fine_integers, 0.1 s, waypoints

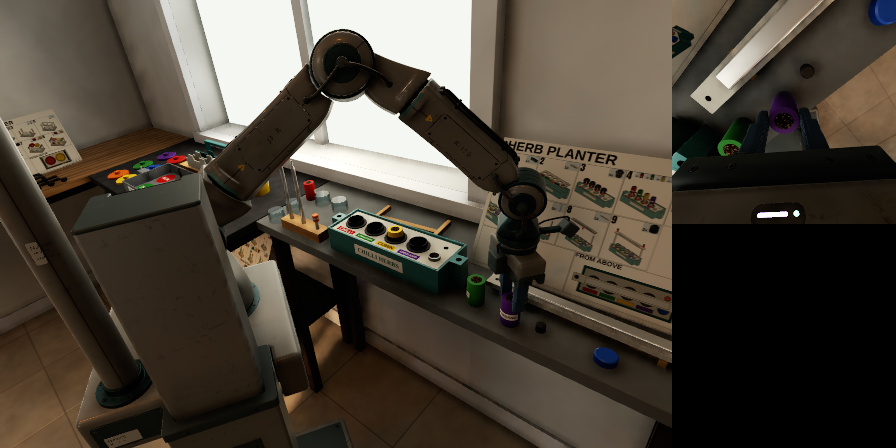R -100 -539 63, 1 0 -100, -99 14 -1, 35. Base. Camera -617 -125 624, 85 -17 -50, -27 -95 -14
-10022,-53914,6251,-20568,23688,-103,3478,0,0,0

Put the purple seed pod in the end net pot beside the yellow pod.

-9218,-53603,10000,-20659,23600,-68,2596,32,-2,3
